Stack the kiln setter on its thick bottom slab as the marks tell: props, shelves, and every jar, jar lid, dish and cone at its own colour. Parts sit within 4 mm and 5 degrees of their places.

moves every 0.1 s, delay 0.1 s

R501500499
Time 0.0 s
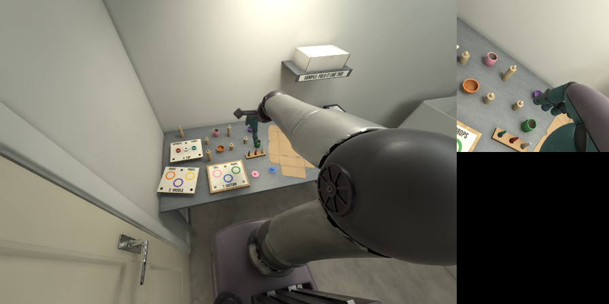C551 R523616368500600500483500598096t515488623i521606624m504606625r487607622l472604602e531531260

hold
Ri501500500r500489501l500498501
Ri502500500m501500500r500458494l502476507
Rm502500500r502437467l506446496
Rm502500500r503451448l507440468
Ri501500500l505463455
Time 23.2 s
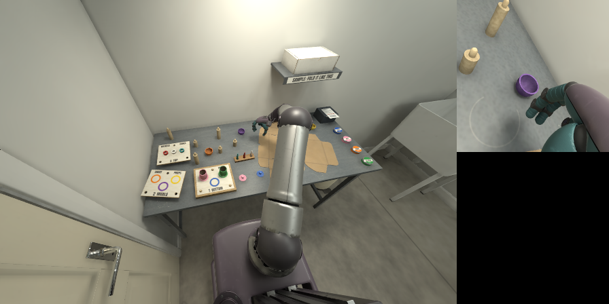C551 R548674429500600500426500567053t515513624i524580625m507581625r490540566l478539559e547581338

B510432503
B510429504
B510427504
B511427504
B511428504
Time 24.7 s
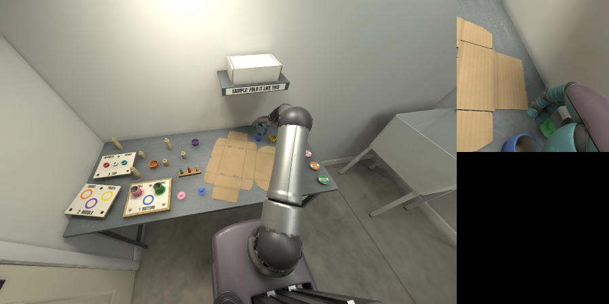C551 R548675429500600500426500567053t515513624i524580625m507581625r490540566l478539559e548580339

hold
hold
hold
hold
hold
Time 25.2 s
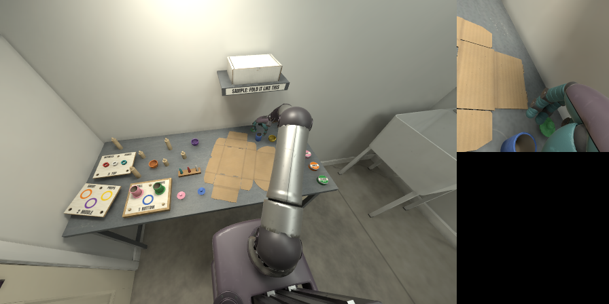C551 R548674429500600500426500567053t515513624i524580625m507581625r490540566l478539559e549581339

hold
hold
R502506504
R503514508
R505524512
R505528512
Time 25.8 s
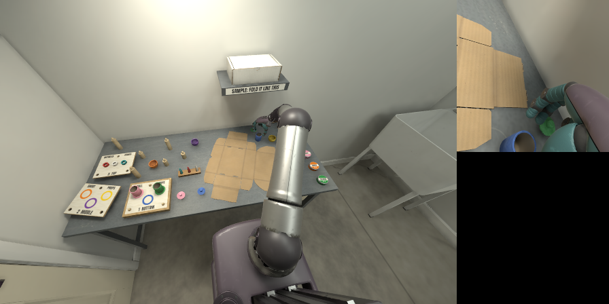C551 R549676431500600500426500567053t515513624i524580625m507581625r490540566l478539559e550583340

R503528508
R501525504
R500516500
hold
hold
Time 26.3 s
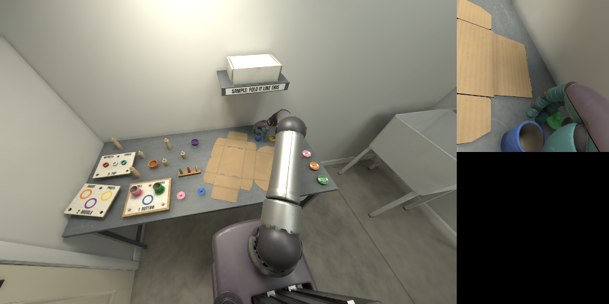C551 R550687434500600500426500567053t515513624i524580625m507581625r490540566l478539559e551593344

hold
hold
Rt500505500i500495500m500495500
hold
Rt500505500i500495500m500495500
Rt500504500i500495500m500495500
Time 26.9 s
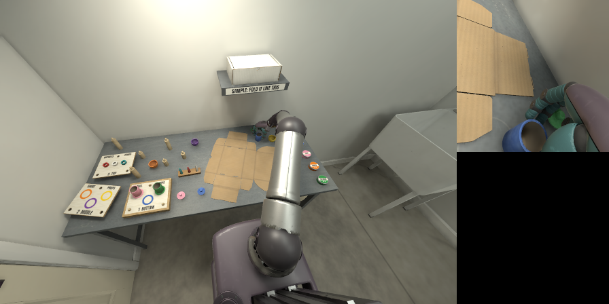C551 R550688434500600500426500567045t515516624i524577625m507577625r490540566l478539559e551594344

Rt500504500i500495500m500495500
Rt500504500i500495500m500495500
Rt500504500i500495500m500495500
Rt500501500i499500500m500499500
Rt500505499i499499500m500498499r500500499
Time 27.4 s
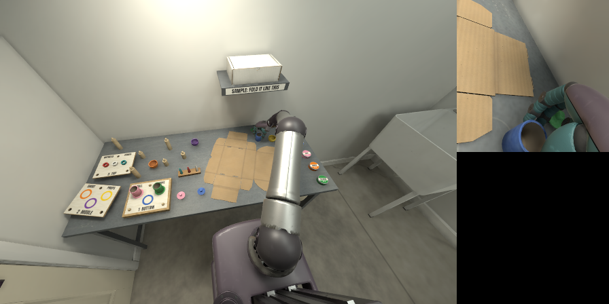C551 R550688434500600500426500567035t515520625i524570626m507570626r490540566l478539559e551594344

Rt501510498i499497499m499496498r500500497l500500498
Rt501512498i500495499m499495498l501500497
Rr500500497
R498492497t500511498i500494499m500494499r500500497l501501498
R494480495500499500500l501500498
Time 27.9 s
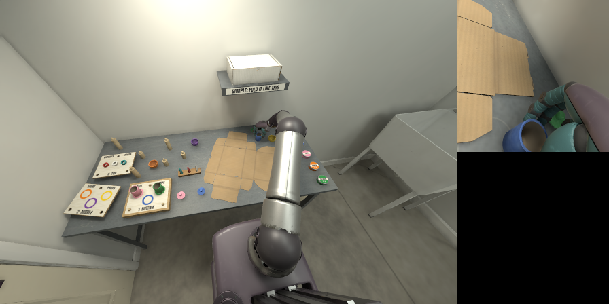C551 R550688434500600500426500567033t515522624i524570625m506570625r490540562l479540557e551594344

R481469486500497500500m500494498r500500497l500500498
R464465474500495500500
R448467462500492499500t501511498i499494499r500501497l500500498
R439472455500491500500e473446476
R435476452500489500500r500501498l500501498
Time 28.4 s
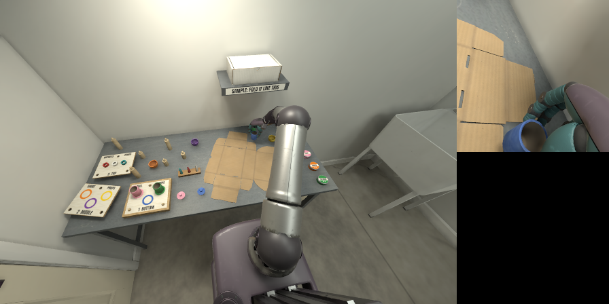C551 R535675423500600500421500561033t515522624i524570625m506570625r490541558l479540553e545575337

R434480451500489500500
R434482452500488500500
R434484451500487500500r500501499l500501499
R434485451499487500500
R434486451499486500500e476476478
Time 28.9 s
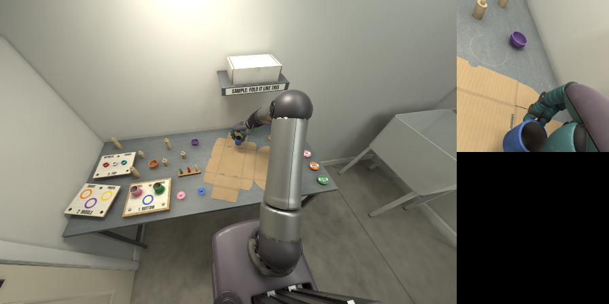C551 R510668405500600501412500548033t515522624i524570625m506570625r490542557l478541552e537561328

R434487451499486500500r499501499e475479480
R434489451500486500500e476482481
R434490451500486501500e478485482
R434490451500486501500
R434491451500486501500
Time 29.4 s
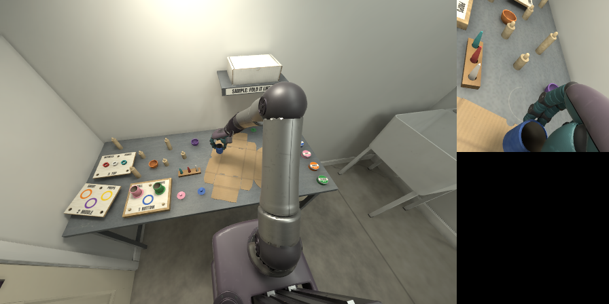C551 R479663383500600500404500527033t515522624i524570625m506570625r490543556l478542551e526551318

R434491451500485500500
R434493451499485500500
R434493451499485500500
R434495451500486500500
R434496451500486501500e470500490
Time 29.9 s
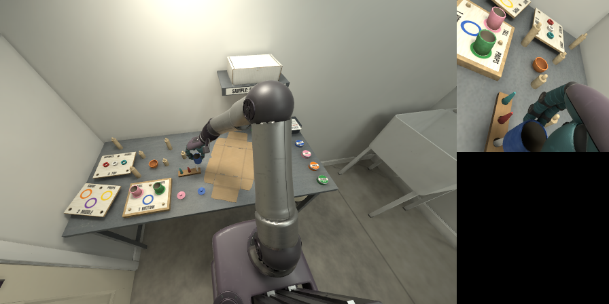C551 R451660363500600500400500506033t515522624i524570625m506570625r490543556l478542551e516548313

R434497451500487501500e467502491
R434498451500487501500e466505492
R434500451500488500500
R434502451500488500500
R434505451500489500500
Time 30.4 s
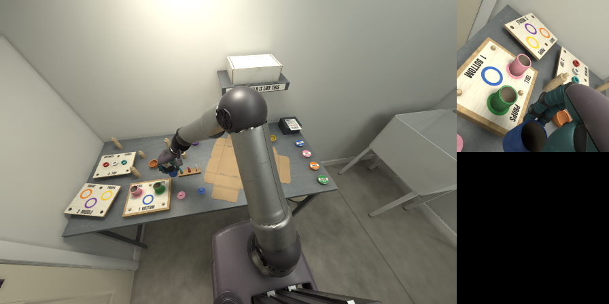C551 R423660343500600500401500487033t515522624i524570625m506570625r490543556l478542551e502550309

R434508451500489501500
R438517453500490501500
R444528457500491501500
R458538467500493501500
R476542480e470530509
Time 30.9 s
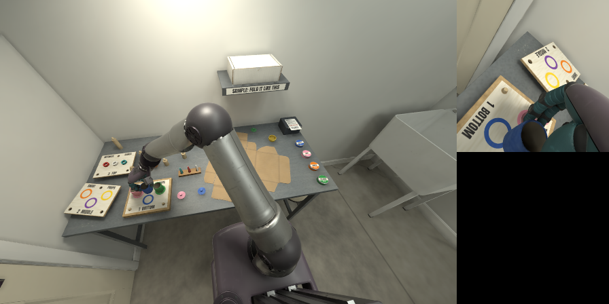C551 R397669324500600500404500473033t515522624i524570625m506570625r490543556l478542551e485560309

R492535493e482523510
R500521498e491513507
Re497507504
hold
hold
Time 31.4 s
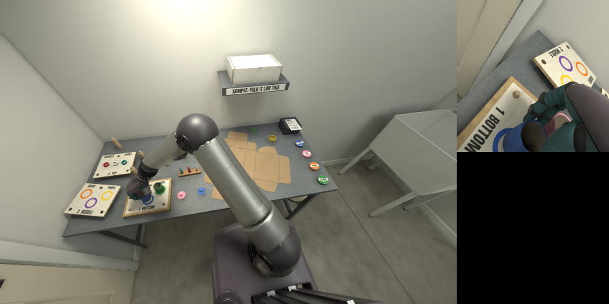C551 R395678322500600500404500472033t515522624i524570625m506570625r490543556l478542551e480566311

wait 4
R502499500
hold
hold
hold
R501502499499500498500
R501506500498500497500
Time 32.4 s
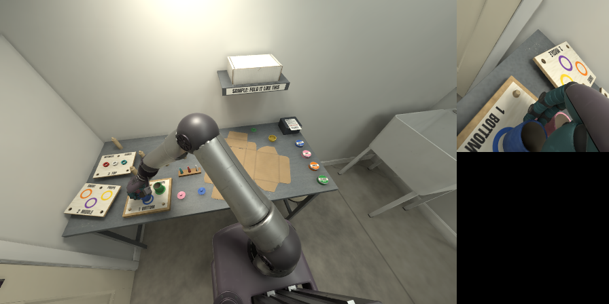C551 R395678323500600500404500472033t515522624i524570625m506570625r490543556l478542551e481566311

R501509500498500497500
R501509500498500498500
Ri499493498m501495499
hold
hold
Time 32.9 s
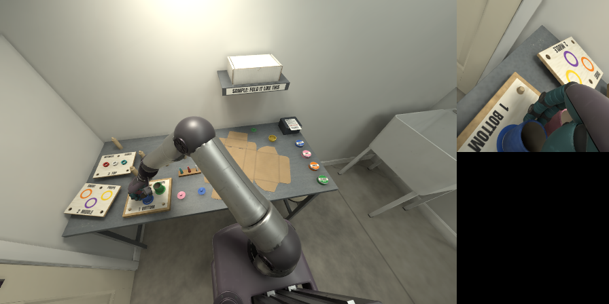C551 R395681323503600497404502472033t515521624i524569625m507570625r490543556l478542551e478568312

hold
hold
hold
R501500498
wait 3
Rt501509498i499496499m500496499
Rt500503500i500499500m500499500
Rt500499500i500501500m500501500
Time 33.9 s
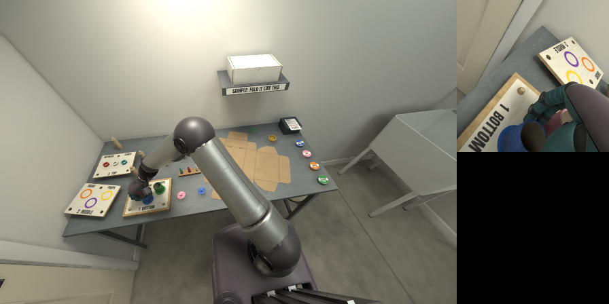C551 R395682322503600497404502472033t515521624i524569625m507570625r490543556l478542551e478568312

Rt500497500i500503500m500503500
Rt500496500i500505500m500505500
Rt500495500i500507500m500507500r500500503l501498502
Rt500498500i500505500r500499503l500499503
Rr500498507l501498506
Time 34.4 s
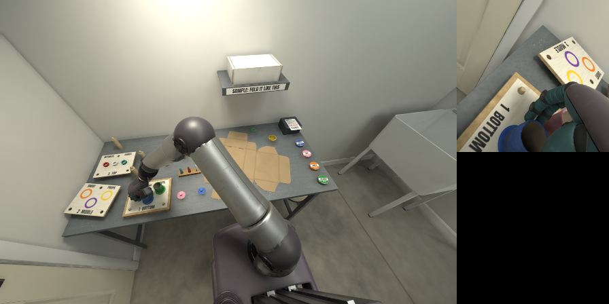C551 R395682322503600497404502472044t514516624i524575625m507576625r490542556l478541552e478568312

R502497500m499500500r500499503
R502485500t501500500r500500502l500500503
R505472500500499500500r500500502l500500502
R520464503500496500500
R538466506501493501500r500500502
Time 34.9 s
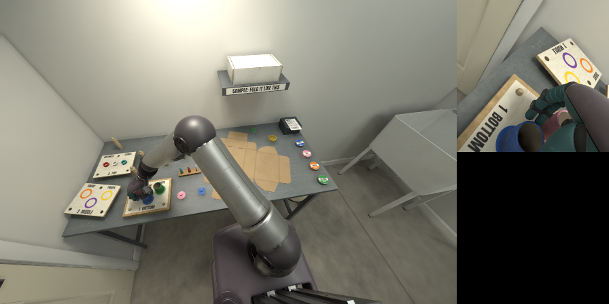C551 R395678322503600497404502472047t515516624i524578625m506578625r490541562l478539558e479566310

R555476510501491501500r500500502l501500501
R562486512501490501500
R565496512500488500500
R566501512500487500500r500499501
R566506512500487501500e535493513
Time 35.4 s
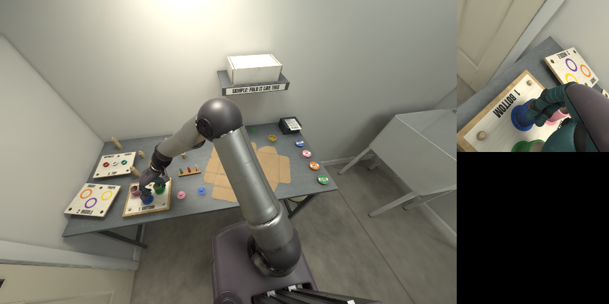C551 R415669327502600499408501460047t515516624i524578625m506578625r490541565l479539559e495556313

R566509512500487501500
R566512512500487501500
R565516511501487501500
R563521511501488501500
R559525510500489500500
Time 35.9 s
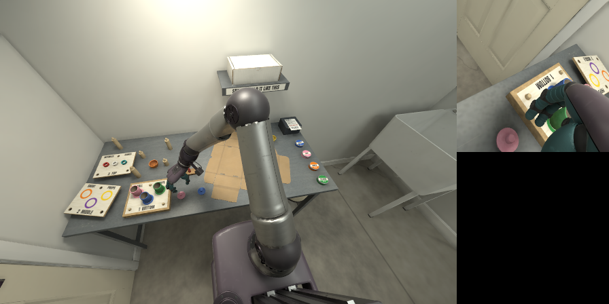C551 R443673332501600500418500443047t515516624i524578625m506578625r490540566l479539559e510554319

R547528508500491500500
R534528506500493500500e508516518
R519521503
R509511501
hold
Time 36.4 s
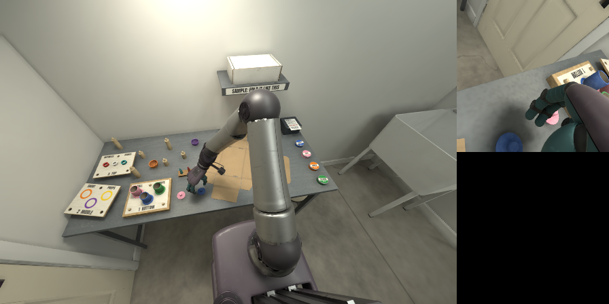C551 R461685335500600500425500433047t515516624i524578625m506578625r490540566l479539559e517560326

hold
hold
R501506500t500511500i500490500m500490500
R501513501t500511499i499495500m500495499r500500499l500500499
R501518501t500503500i500497500m500496500r500501500l500500501
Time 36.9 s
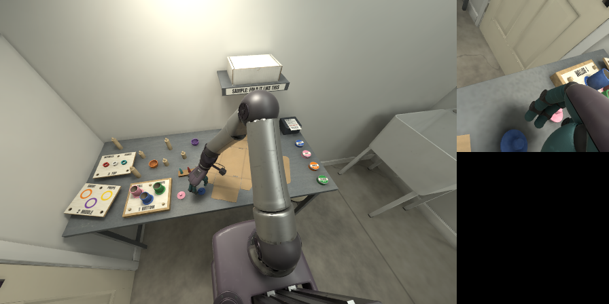C551 R461686336500600500426500433036t515521624i524572625m506572626r490540566l479539559e517560327

R501517500t500503500i500496500m500496500l500500501
R501512499t501513497i499492499m500492498r500500499l500500499
Rt500503500i500496500m500497500r500499500l501500500
Rt501511497i499494498m500494498r500500499l501500499
Rt499495501i501501500m500502501r500500501l500500501
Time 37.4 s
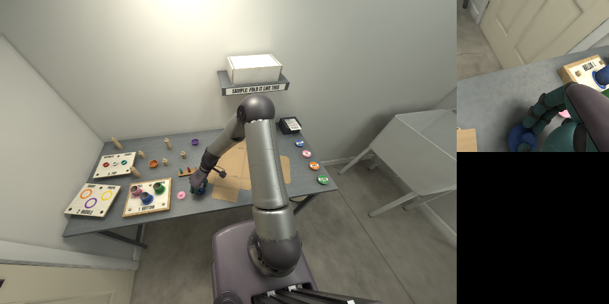C551 R461692336500600500425500433020t516531623i523566625m506566625r490540565l479539559e516565331

Rt499495501i501502501
Rt499493502
Rt500502501i500497501m500496501
Ri500495500
Rt500505500i500494500m500495500
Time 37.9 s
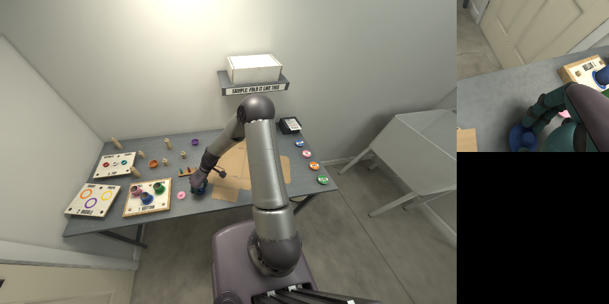C551 R461692336500600500425500433021t515529624i524565626m506565626r490540566l478539560e516565331

Rt500505500i500494500m500494500
Rt500504500i500494500m500494500
Rt500504500i500494500m500494500
Rt499500500i500494500m500499500
Ri500495500m500500499
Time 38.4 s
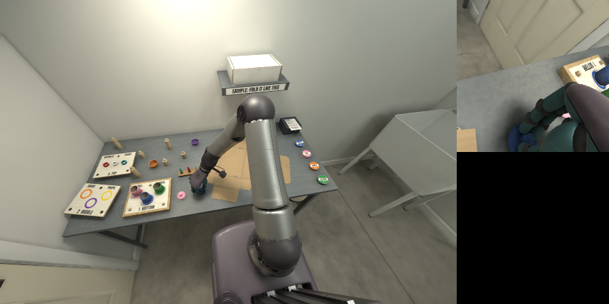C551 R461692336500600500425500433008t515534625i524557626m506558626r490540566l478539560e516565331

Rt500506498i499497498m500496498r500500499l501500499
Rt502511497i498497498m500494498r500500497l501500497
R500492499500501500500i499498498
R499479499r500500497l501500497
R490465497500503500500r500500497l501500497
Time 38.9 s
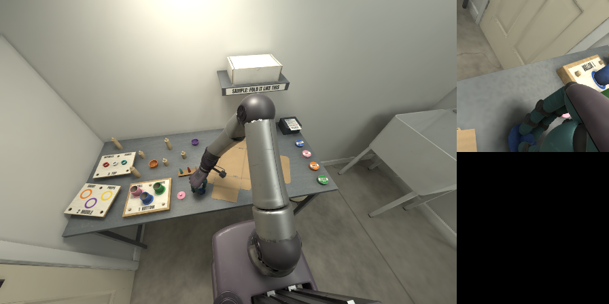C551 R461691336500600500425500434007t516535624i524555626m506557626r490540563l479539557e516565330

R477456494500506500500t500508498i499496499r500500497
R462456491500509500500
R451461489500511500500r500501497l500500498e481480473
R444469488500511500500e475487477
R440475487500512500500e472492481
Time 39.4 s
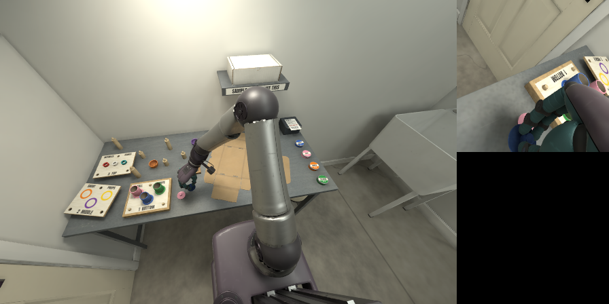C551 R448674333500600500419500442007t516535625i524555626m506557626r490540559l479539554e514555321

R439480486500513501500r500501498l500501499e471496484
R438483486500513501500e470500485
R437487486500513501500t500509497l500501499
R436490486501512500500r499501499l500501499
R436494486501512500500
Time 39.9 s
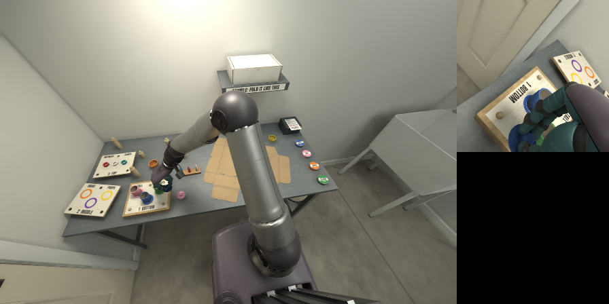C551 R422667328500600500409500458006t516535624i524555626m506557626r490541557l479540552e501553313

R436497485501511501500t500510497i498495498m500494497r500501499l500501499
R443503487500509501500t500511497m500493497r500501499
R454509489500507501500i499494498
R470511493t501512496m499493497
R485508496t501510497i499496498m499494497
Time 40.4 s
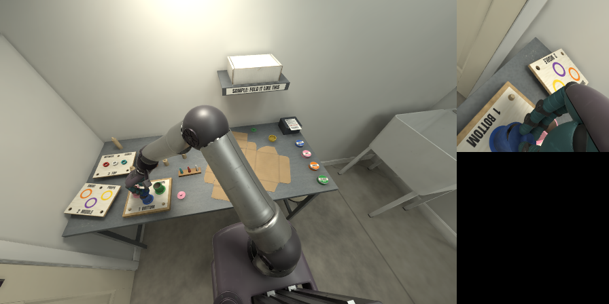C551 R398668323501600500404501470006t515535624i524555626m507557626r490543556l478542551e486558308

R495503498501501501500t501511497
Rt500508498m500495498
Ri499496499
hold
hold
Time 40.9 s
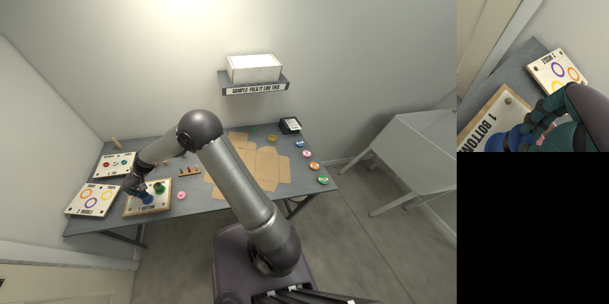C551 R395669322500600500404500472006t515535625i524556625m506557626r490543556l478542551e483561308

R503502499502500502500
R504505498504500504500
R505508498505500505500
R504509498504500505500
R503509498
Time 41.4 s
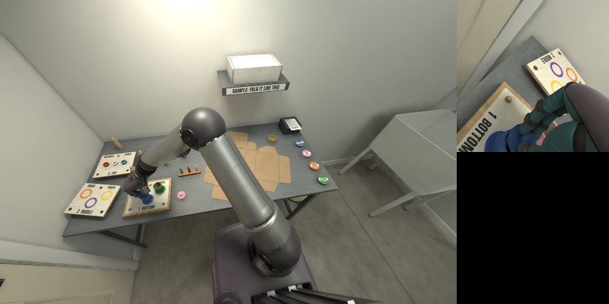C551 R395671322496600504404497472006t515535625i524555626m506557626r490543556l478542551e485561310

R501508499
R501506499
R501503499
hold
hold
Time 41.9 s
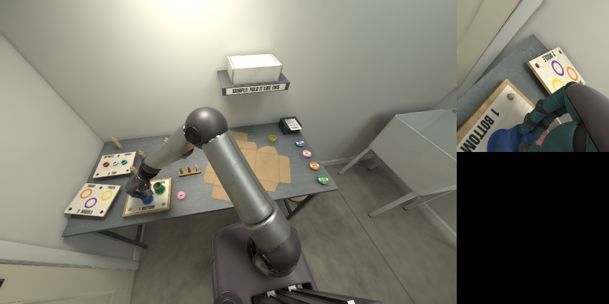C551 R396674322494600506404496472006t515535625i524555626m506557626r490543556l478542551e486562313

Rt500504499i500498500m500497499
Rt501500500i500499500m500499500
Rt500498500i500502500m500502500
Rt500496500i500504500m500504500
Rt500492500i501511500m500509499r500499502l500499501
Rt500494499i499509499r500497503l501497503
Rt500498499i499505499m500504499r500498506l500499504
